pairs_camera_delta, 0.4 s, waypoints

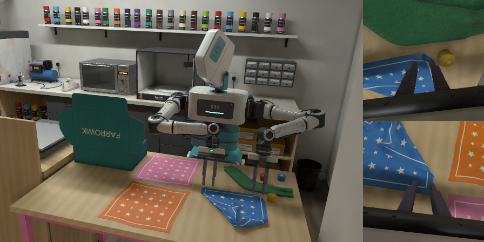R 127 293 1384, -13 97 -22, -98 -9 16, 32. L 351 317 1334, -12 99 1, 96 12 -24, 33. Base. Camera 747, 4 -95 -32

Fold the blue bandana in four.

R: position x=+0 y=+18 z=+4 rotation rx=-0.1 ry=+0.0 rz=-0.1 | L: position x=-1 y=+20 z=+8 rotation rx=-0.1 ry=+0.0 rz=+0.1
